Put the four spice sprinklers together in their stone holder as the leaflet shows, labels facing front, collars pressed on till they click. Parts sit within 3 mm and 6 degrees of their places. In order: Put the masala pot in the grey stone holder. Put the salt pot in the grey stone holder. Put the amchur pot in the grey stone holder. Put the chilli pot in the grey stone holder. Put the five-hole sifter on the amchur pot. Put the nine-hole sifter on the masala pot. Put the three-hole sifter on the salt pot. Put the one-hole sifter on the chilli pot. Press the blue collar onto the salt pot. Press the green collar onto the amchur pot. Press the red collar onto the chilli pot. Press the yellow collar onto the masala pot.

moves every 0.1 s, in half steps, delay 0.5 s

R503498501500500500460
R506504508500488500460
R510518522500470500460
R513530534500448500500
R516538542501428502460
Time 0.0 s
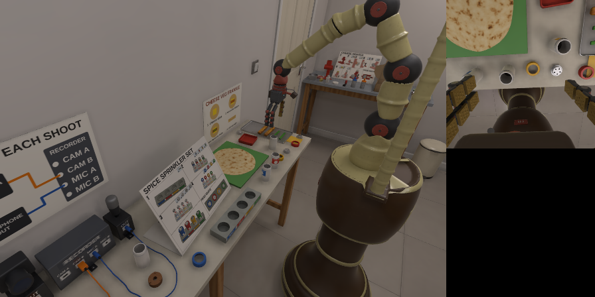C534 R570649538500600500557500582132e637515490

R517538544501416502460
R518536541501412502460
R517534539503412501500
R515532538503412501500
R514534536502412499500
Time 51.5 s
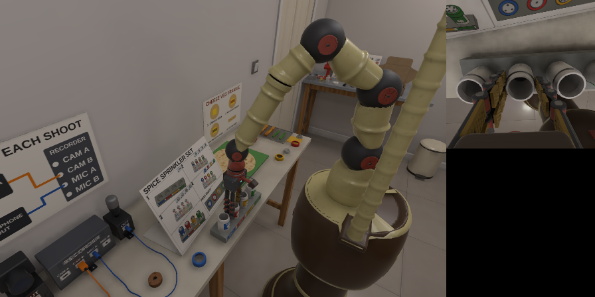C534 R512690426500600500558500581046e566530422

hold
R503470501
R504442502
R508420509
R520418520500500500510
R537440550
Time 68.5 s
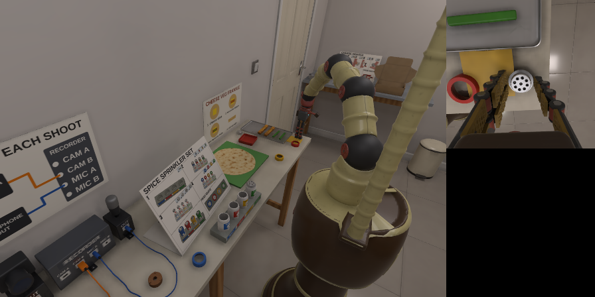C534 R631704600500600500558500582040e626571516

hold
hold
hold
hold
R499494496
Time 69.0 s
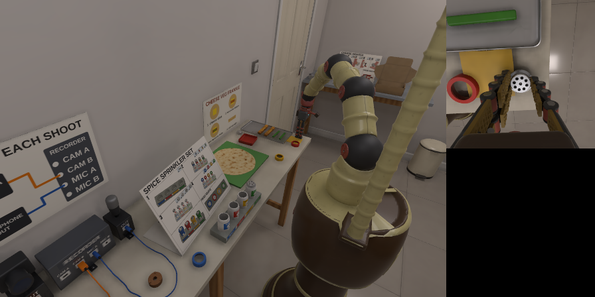C534 R631704600500600500558500582032e625571516

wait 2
R501496497
hold
R501492497
R501468497
R497442492
R484422475
R469422449500498500500
R450442423500496500500
R436466403
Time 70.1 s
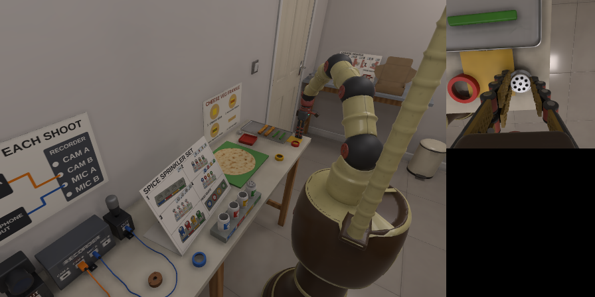C534 R630704600500600500558500582032e625571516

R429480396497496499500
R429482396497496499500
R428482394497494502500
R430482393497494502500
R430482393498496501500
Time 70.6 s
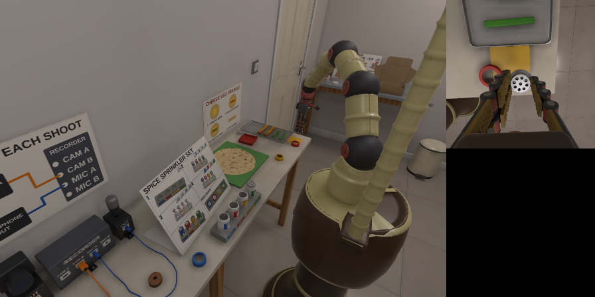C534 R624688591500600501557499582032e622554506

R428484394498496501500
R428482394498494501500
R428482394498494501500
R428482394498494501500
R428482394497494502500
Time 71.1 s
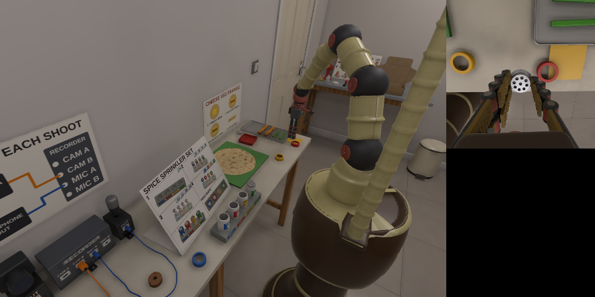C534 R605683564500600501553499585032e613539489

R428482394497494502500
R428484394497494502500
R428482394498494501500
R428482394498494501500
R428482394498494501500
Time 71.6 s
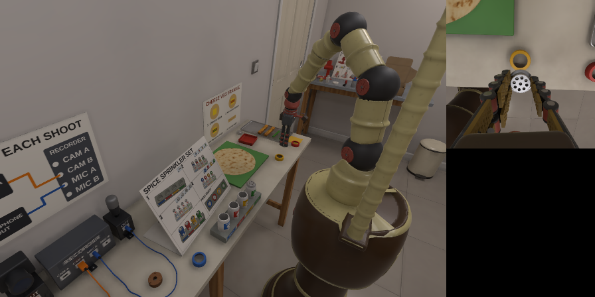C534 R586679536501600501549498587032e604529470

R428482394497494502500
R428482394497494502500
R429484396497494502500
R429482396497494502500
R429482396497494502500
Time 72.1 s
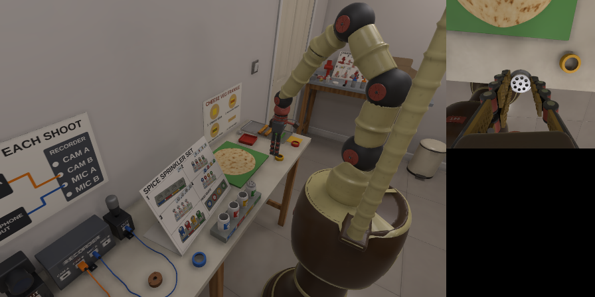C534 R567675508501600502544498590032e599522452

R428482397
R429484396495496503500
R432486399495494503500
R435490404
R441500414
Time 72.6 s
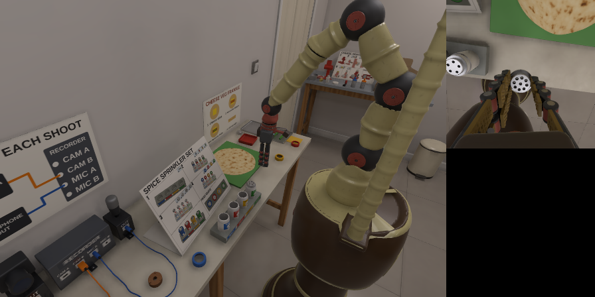C534 R549671480501600502540498592032e597519438

R448508424497498502500
R463518448
R479522471
R492514488
hold
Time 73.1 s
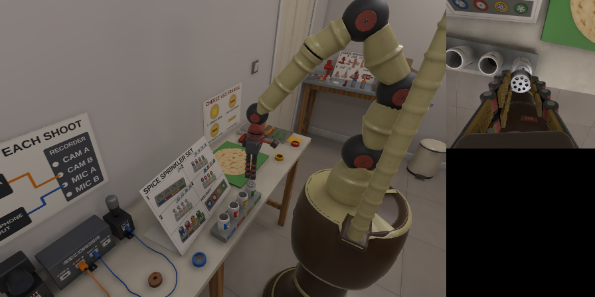C534 R530668453501600502536498593032e593518429

hold
hold
hold
hold
R502498503
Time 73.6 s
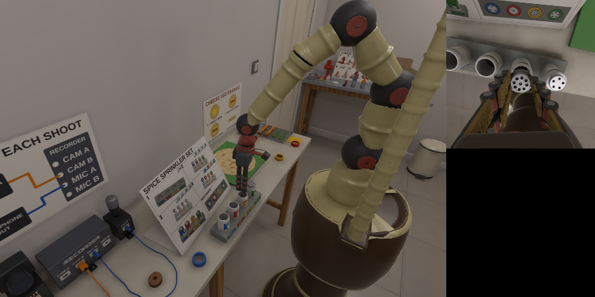C534 R522673441500600501535499594031e585520427

R503498505
hold
hold
hold
R504512499500498500500
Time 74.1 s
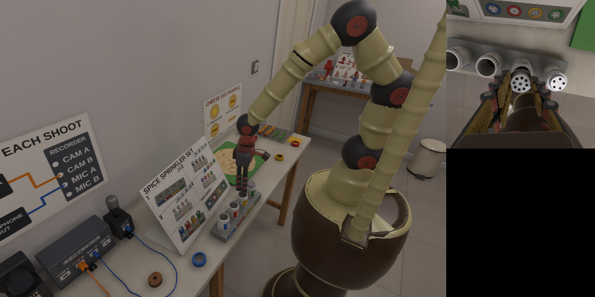C534 R522673441500600500535500594032e585520427

R504528499
R506530501
R503520501
R504514499
R504512499
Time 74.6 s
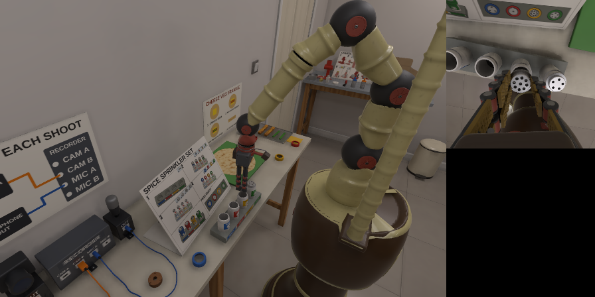C534 R522673441500600500535500594032e585520427

R503512501
R501512502
hold
hold
R504500499
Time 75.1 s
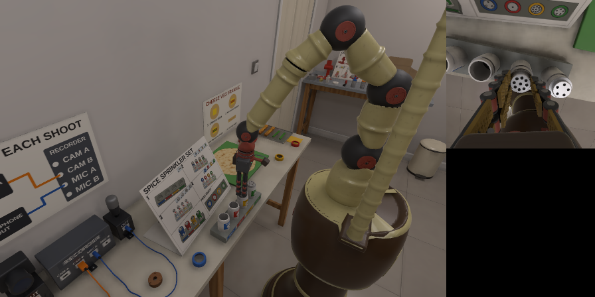C534 R522680441500600500534500594032e580523428

hold
R504500499500500500513
hold
hold
hold
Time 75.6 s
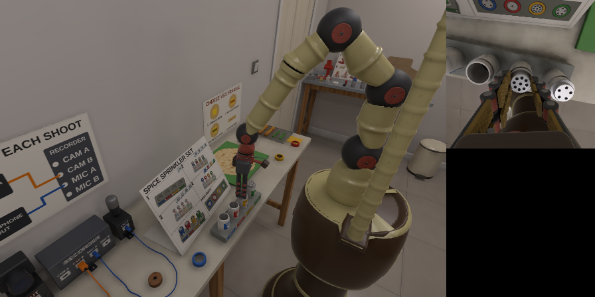C534 R522682441500600500534500594032e578525428

hold
hold
hold
hold
R503472501
